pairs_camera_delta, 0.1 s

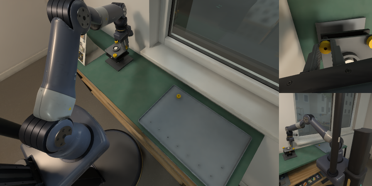R -91 -303 853, 8 52 85, -56 73 -39, 23. Base. Camera 691, -7 -51 -86

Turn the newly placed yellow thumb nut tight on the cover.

position x=+0 y=+0 z=+0 rotation rx=+2.0 ry=+14.9 rz=+24.8 grip=-5 | base forward=+0 left=+0 turn_left=+0.0
